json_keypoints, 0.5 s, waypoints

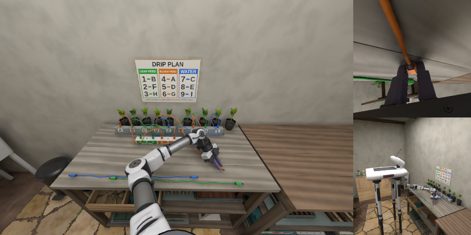R 662 -247 817, -44 -55 -71, 78 -62 0, 15. Base. Head 0 34. Camera 258 0 1436, 83 0 -57, 0 -100 0
{"arm": {"points": [715.0, -181.2, 901.9, 648.3, -236.6, 817.1, 675.5, -258.3, 817.1]}, "base": [0.0, 0.0, 0.000], "head": [0.001, 0.601]}

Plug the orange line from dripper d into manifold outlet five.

{"arm": {"points": [722.4, -163.7, 1021.3, 668.4, -215.2, 926.8, 683.2, -228.6, 927.7]}, "base": [0.1, -0.2, 0.000], "head": [0.003, 0.602]}
